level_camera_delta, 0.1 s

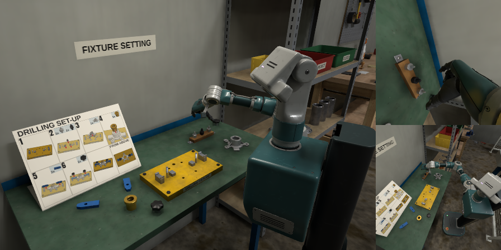R 79 555 1309, 28 82 49, -87 0 50, 66, tips 15 -10 124, 15 98 125, 6 43 75, -10 40 67, -21 39 60. Base. Camera 678, 0 42 91, 100 0 0

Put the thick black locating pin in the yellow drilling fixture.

R500506500500500500483t500513501i500488500m500501500r500500500l500500500 B500500500
